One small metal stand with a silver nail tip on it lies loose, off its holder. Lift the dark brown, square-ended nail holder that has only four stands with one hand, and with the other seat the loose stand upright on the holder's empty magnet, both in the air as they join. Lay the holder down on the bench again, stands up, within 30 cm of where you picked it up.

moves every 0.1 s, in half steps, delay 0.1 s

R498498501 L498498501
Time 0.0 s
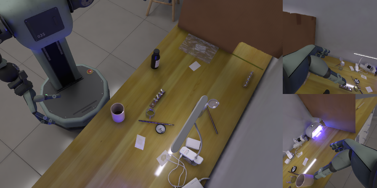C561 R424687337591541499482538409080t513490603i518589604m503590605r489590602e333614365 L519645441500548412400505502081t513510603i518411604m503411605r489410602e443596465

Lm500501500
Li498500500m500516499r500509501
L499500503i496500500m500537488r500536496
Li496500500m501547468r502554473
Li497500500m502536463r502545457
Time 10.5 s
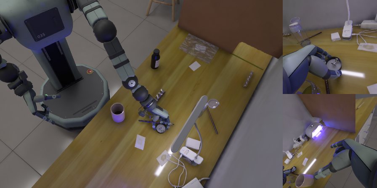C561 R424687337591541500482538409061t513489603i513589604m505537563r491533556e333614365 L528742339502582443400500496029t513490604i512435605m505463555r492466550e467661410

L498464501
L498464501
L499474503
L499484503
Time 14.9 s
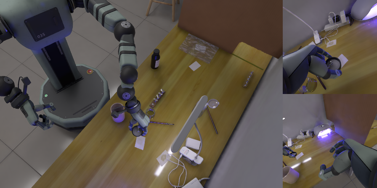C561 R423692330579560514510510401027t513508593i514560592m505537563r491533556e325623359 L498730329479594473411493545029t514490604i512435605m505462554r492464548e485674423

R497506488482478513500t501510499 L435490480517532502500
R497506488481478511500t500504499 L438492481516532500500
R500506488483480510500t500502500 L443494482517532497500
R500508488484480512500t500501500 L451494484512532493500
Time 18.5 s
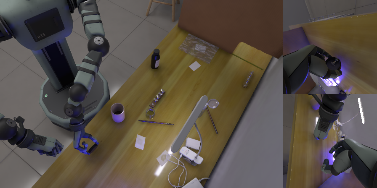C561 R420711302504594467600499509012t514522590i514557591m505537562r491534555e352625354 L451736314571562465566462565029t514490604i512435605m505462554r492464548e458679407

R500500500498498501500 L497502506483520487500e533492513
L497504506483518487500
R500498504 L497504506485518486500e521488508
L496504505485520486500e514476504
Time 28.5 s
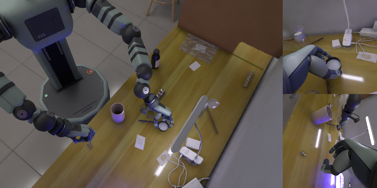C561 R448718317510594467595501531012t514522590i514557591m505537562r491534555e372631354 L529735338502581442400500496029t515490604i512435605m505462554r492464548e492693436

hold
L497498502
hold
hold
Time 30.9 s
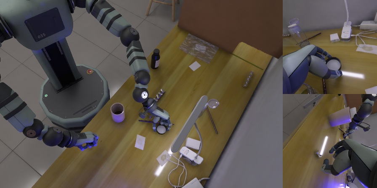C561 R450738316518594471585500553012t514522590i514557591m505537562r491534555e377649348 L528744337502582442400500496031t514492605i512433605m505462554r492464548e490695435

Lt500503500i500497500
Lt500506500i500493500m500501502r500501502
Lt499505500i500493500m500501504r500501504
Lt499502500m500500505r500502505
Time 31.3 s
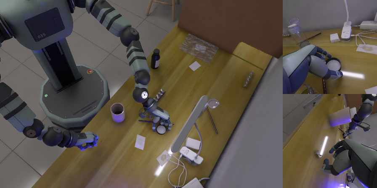C561 R450738316518594471585500553012t514522590i514557591m505537562r491534555e377649348 L528744337502582442400500496037t514495605i512429605m505463555r492465549e490695435

L499500503m500500505r500501504
Lm500500504r500501503
Lr500500502
Lm500500502
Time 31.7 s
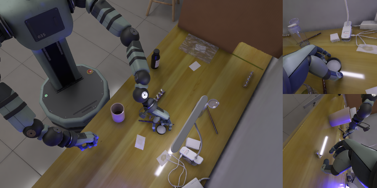C561 R450738316518594471585500553012t514522590i514557591m505537562r491534555e377649348 L528744337502582442400500496039t513496605i512426605m505463561r492466554e490695435

hold
L497496502
L497492502
L499482503
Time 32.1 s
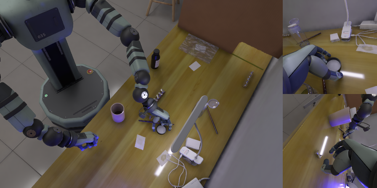C561 R450738316518594471585500553012t514522590i514557591m505537562r491534555e377649348 L528744337502582442400500496039t513496605i512426605m505463562r492466555e490695435

L499470503
L498460504
L500454507502502499500
L503454517505506497500
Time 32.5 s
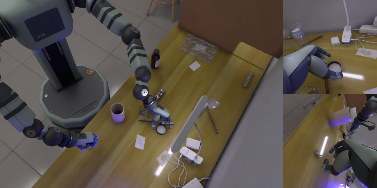C561 R450738316518594471585500553012t514522590i514557591m505537562r491534555e377649348 L528737338502582443400500497039t513496605i512426605m505463562r492466555e491693436

L505462527510510497500
L504470539516516495500
L507476552519522493500
L507478556522526494500
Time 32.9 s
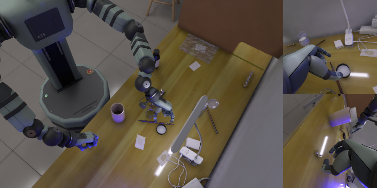C561 R450738316519594471585500553012t514522590i514557591m505537562r491534555e377649348 L529730345500587450400503507039t513496605i512426605m505463563r492466555e495690440

L507482559524526493500
L504488558524526493500
L499494558524526493500
L495500559524526493500
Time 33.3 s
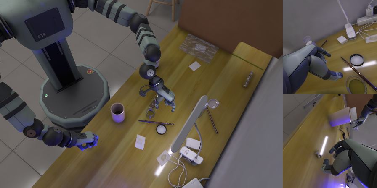C561 R450738316518594471585500553012t514522590i514557591m505537562r491534555e377649348 L531727358496594467404505527039t513496605i512426605m505463563r492466555e500686448

L492506558524526493500
L489512555524524493500e513484530
L488514554523524496500e513482530
L488512551520522495500e511484526
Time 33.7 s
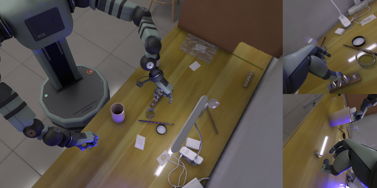C561 R450738316518594471585500553012t514522590i514557591m505537562r491534555e378649348 L529730371496599485411504546039t513496605i512426605m505463563r492466555e504684456

L489512544518520494500e508486521
L492506530514514496500e505488513
L495504519508508498500e501492506
L496502509504504500500e501498502
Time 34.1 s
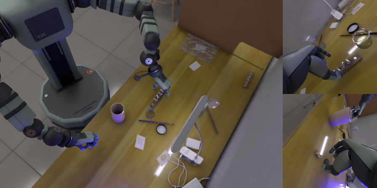C561 R450737316518594471585500553012t514522590i514557591m505537562r491534555e378649348 L528732380498600497418500558039t513496605i512426605m505463563r492466555e506680461

Le500498496
hold
hold
hold
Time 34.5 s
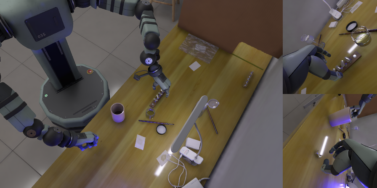C561 R450738316518594471585500553012t514522590i514557591m505537562r491534555e378649348 L527733380498600498419499559039t513496605i512426605m505463563r492466555e506679462

Lt500501500i501497500m500500503
Lt500506500i503493500m499496519
Lt500511500i505488500m499476537
Lt500513499i505489499m498455538
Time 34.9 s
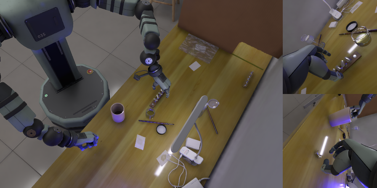C561 R450738316518594471585500553012t514522590i514557591m505537562r491534555e378649348 L527732380498600498419499559045t513499605i514421606m505463574r492466555e506679462

Li505492498m500456523
Li503497500m502468507
Lm502484500
hold
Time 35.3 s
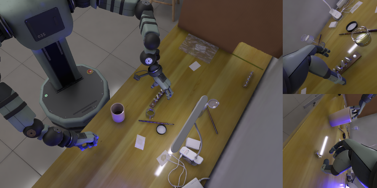C561 R450738316518594471585500553012t514522590i514557591m505537562r491534555e378649348 L527732380498600498419499559081t513510603i520411604m505415606r492466555e506679462

hold
hold
hold
hold
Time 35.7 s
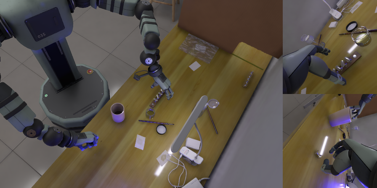C561 R450738316518594471585500553012t514522590i514557591m505537562r491534555e378649348 L527733380498600498419499559081t513510603i520411604m505410605r492466555e506680462

hold
hold
hold
hold
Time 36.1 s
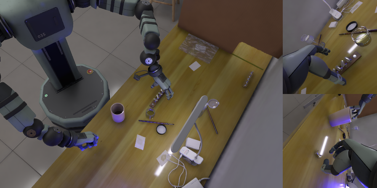C561 R450738316518594471585500553012t514522590i514557591m505537562r491534555e378649348 L527732380498600498419499559081t513510603i520411604m505410605r492466555e506680462

hold
hold
hold
hold
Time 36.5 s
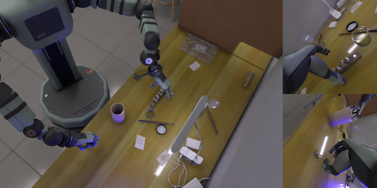C561 R450738316518594471585500553012t514522590i514557591m505537562r491534555e378649348 L527732380498600498419499559081t513510603i520411604m505410605r492466555e506679462

hold
hold
hold
hold
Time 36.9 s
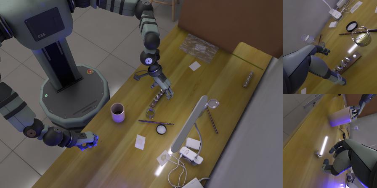C561 R450738316518594471585500553012t514522590i514557591m505537562r491534555e378649348 L527732380498600498419499559081t513510603i520411604m505410605r492466555e506679462

hold
hold
hold
hold
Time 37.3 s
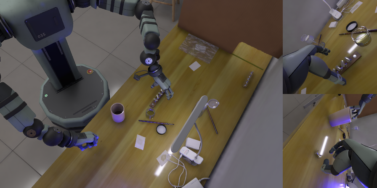C561 R450738316518594471585500553012t514522590i514557591m505537562r491534555e378649348 L527732380498600498419499559081t513510603i520411604m505410605r492466555e506679462

hold
hold
hold
hold
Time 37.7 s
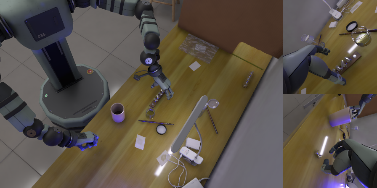C561 R450738316518594471585500553012t514522590i514557591m505537562r491534555e378649348 L527732380498600498419499559081t513510603i520411604m505410605r492466555e506679462

hold
hold
hold
hold
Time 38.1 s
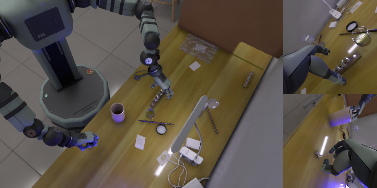C561 R450738316518594471585500553012t514522590i514557591m505537562r491534555e378649348 L527732380498600498419499559081t513510603i520411604m505410605r492466555e506679462

hold
hold
hold
hold
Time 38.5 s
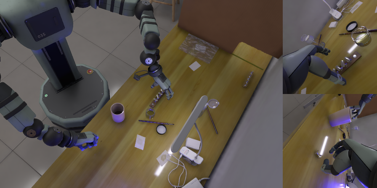C561 R450738316518594471585500553012t514522590i514557591m505537562r491534555e378649348 L527732380498600498419499559081t513510603i520411604m505410605r492466555e506679462

hold
hold
hold
hold
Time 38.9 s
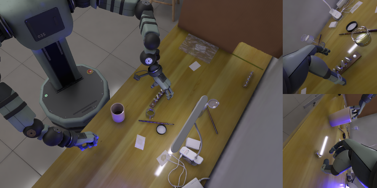C561 R450738316518594471585500553012t514522590i514557591m505537562r491534555e378649348 L527732380498600498419499559081t513510603i520411604m505410605r492466555e506679462

hold
hold
hold
hold
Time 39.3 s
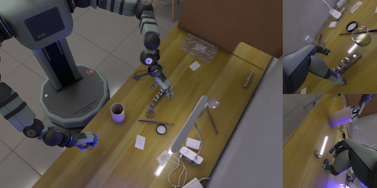C561 R450738316518594471585500553012t514522590i514557591m505537562r491534555e378649348 L527732380498600498419499559081t513510603i520411604m505410605r492466555e506679462

hold
hold
hold
hold
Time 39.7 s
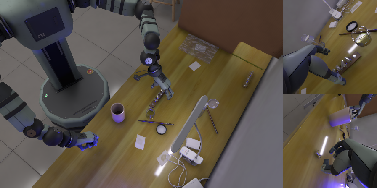C561 R450738316518594471585500553012t514522590i514557591m505537562r491534555e378649348 L527732380498600498419499559081t513510603i520411604m505410605r492466555e506679462

hold
R498500501 L496500500t500495501i500504501m500501500
R497502502 L496502500t500491501i500508501m500505500
R498506504500502500500 L496506500t500489501i500511501m500508500
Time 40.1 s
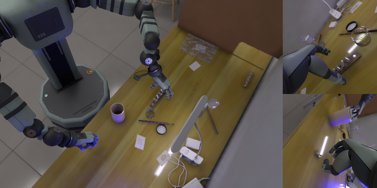C561 R450738316518594471585500553012t514522590i514557591m505537562r491534555e378649348 L527733380498600498419499559081t513508604i520413605m505411605r492466555e506680462

R497510502 L496510500t499489500i500511500m500510500
R498512501500504500500 L494514501t499489500i500511500m500511500
R498512501500506500500 L494514501499500498500t500489500i500511500m500511500
R498514504 L494514501t500493500i500505500m500511500
